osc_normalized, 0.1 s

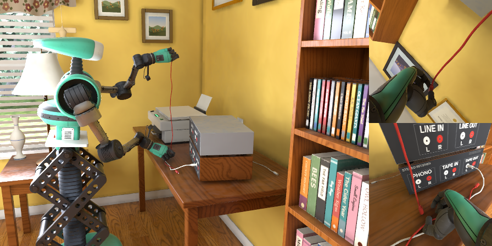R 529 75 778, 60 37 -71, 58 -81 7, 12, tips 18 27 107, 17 66 108, 6 43 74, -10 40 66, -21 39 59. L 572 108 1367, 76 60 26, -62 79 -1, 1, tips 17 -34 107, 18 -56 108, 6 -45 63, -10 -43 56, -22 -42 51. Base. Camera 47 -1669 1380, 30 93 -22, 95 -31 0

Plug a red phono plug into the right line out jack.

[0.006, 0.005, 0.002, 0.000, 0.000, 0.000, 0.74, 0.000, 0.000, 0.000, 0.000, 0.000, 0.000, 0.000, 0.000, 0.000, 0.000, 0.000, 0.000, 0.000, 0.000, 0.000, 0.000, 0.000, 0.000, 0.000, 0.000, 0.000, 1.00, 0.000, 0.000, 0.000, 0.000, 0.000, 0.000, 0.000, 0.000, 0.000, 0.000, 0.000, 0.000, 0.000, 0.000, 0.000, 0.000, 0.000, 0.000]
